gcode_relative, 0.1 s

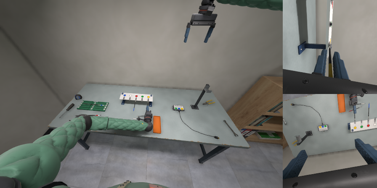R 800 -297 742, 0 0 -100, 0 100 0, 110. L 783 -32 119, 100 2 1, -1 -18 98, 16. Camera 150 0 880, 74 3 -67, 4 -100 0

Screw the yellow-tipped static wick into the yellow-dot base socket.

T2 G91 G1 X0.3 Y-0.5 Z-0.7 A-12.4 B0.8 C0.1 S15.5
